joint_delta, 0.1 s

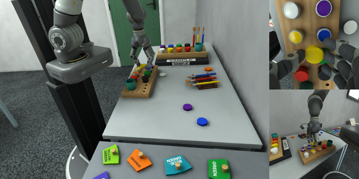R joints -26 26 47 135 -47 37 74, 195 345 109, 1 0 -100, 94 34 1, 36, tips 0 -30 175, 30 26 178, 0 29 178, -30 27 177. Torso joints 779. Base. Camera 827 -374 530, -61 59 -53, 75 65 -14

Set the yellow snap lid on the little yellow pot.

R430502489512492483573485t500502499i500500500m500498499r500500500
